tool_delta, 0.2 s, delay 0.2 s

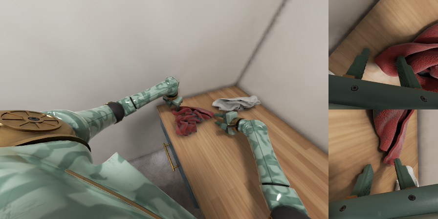R 312 523 388, -29 63 72, -25 -78 58, 40. L 62 528 485, 16 97 20, 79 0 -61, 52. Base. Head 34 49. Camera 1355, 0 75 66, 100 0 0

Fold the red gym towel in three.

R500508510 L500500500 B500500500 E499500
